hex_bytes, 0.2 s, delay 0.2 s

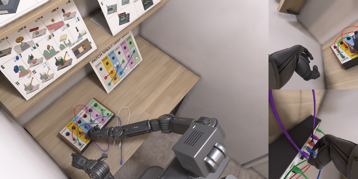R -205 1299 468, -67 32 67, -70 3 -71, 1, tips 15 29 90, 15 47 92, 6 38 53, -9 36 46, -18 35 42. L -229 1180 256, -30 94 15, 84 34 -41, 12, tips 14 -22 90, 14 -57 92, 5 -37 62, -8 -34 55, -18 -33 50. Base. Camera 2187, 5 86 51, 100 -6 0

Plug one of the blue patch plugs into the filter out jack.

7D08017F0800800800FFF800800800800800800800800800800800800800800800800800800800800800D9E800800800800800800800800800800800800800800800800800800
